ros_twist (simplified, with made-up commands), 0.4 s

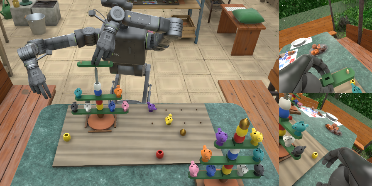R 595 -293 185, 6 24 -97, 85 50 17, 45, tips 15 17 124, 24 76 125, 6 77 125, -10 40 66, -22 39 60. L 576 -28 395, 21 -37 -91, -97 -18 -15, 27, tips 16 -27 124, 24 -69 125, 6 -68 125, -10 -43 56, -22 -41 51. Base. Camera 1520 297 999, -77 -10 -63, -14 99 2

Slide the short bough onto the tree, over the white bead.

right_twist: {linear: {x: 0.000, y: 0.000, z: 0.000}, angular: {x: 0.00, y: 0.00, z: 0.00}}
right_gripper: {position: 0.045}
right_thumb: {thumb_x: 0.000, thumb_y: 0.000, thumb_z: 0.000}
right_index: {index_x: 0.000, index_y: 0.000, index_z: 0.000}
right_middle: {middle_x: 0.000, middle_y: 0.000, middle_z: 0.000}
right_ring: {ring_x: 0.000, ring_y: 0.000, ring_z: 0.000}
right_little: {little_x: 0.000, little_y: 0.000, little_z: 0.000}
left_twist: {linear: {x: 0.000, y: 0.001, z: -0.095}, angular: {x: 0.00, y: 0.00, z: 0.00}}
left_gripper: {position: 0.012}
left_thumb: {thumb_x: 0.000, thumb_y: 0.000, thumb_z: 0.000}
left_index: {index_x: 0.000, index_y: 0.000, index_z: 0.000}
left_middle: {middle_x: 0.000, middle_y: 0.000, middle_z: 0.000}
left_ring: {ring_x: 0.000, ring_y: 0.000, ring_z: 0.000}
left_little: {little_x: 0.000, little_y: 0.000, little_z: 0.000}
cmd_vel: {linear: {x: 0.000, y: 0.000}, angular: {z: 0.000}}
